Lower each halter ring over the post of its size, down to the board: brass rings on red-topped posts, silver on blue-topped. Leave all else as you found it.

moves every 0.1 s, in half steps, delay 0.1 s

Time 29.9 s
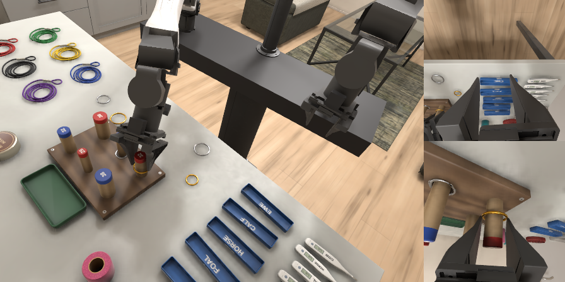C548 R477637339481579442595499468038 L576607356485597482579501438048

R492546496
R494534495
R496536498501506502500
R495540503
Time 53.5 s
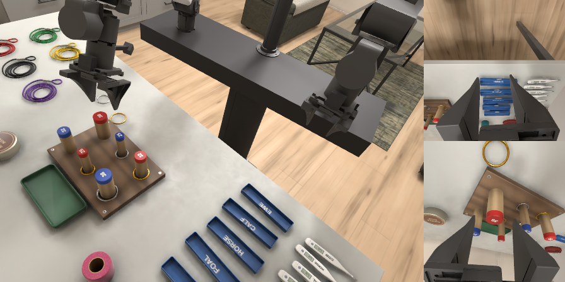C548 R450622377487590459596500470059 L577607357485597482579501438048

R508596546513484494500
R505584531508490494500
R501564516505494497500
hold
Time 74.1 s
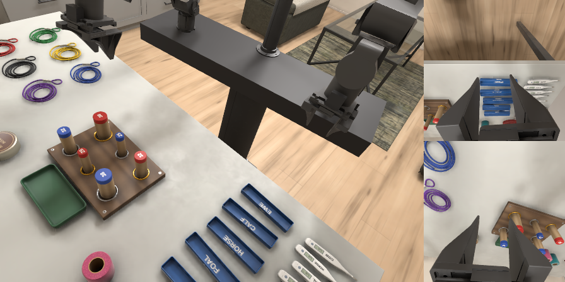C548 R444605403490597479588499452046 L577607357485597482579501438048

done
